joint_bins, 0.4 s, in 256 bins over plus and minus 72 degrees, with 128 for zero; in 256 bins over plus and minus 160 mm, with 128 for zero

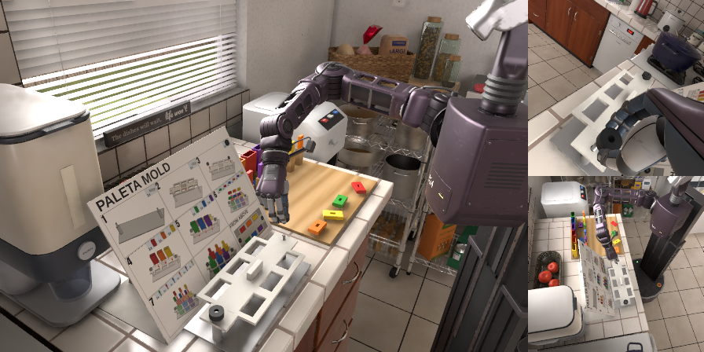R joints 97 42 -108 105 117 -44 -19, 439 -30 121, -24 7 -97, 31 95 0, 20, tips 13 23 104, 20 56 105, 5 55 105, -8 34 48, -18 34 44. Torso joints 729. Base. Camera 473 739 643, 2 -88 -48, -100 -4 3

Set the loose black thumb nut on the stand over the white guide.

121 119 135 115 140 111 97 18 127 128 128 128 128 128 128 128 128 128 128 128 128 129 127 129 128 128 128
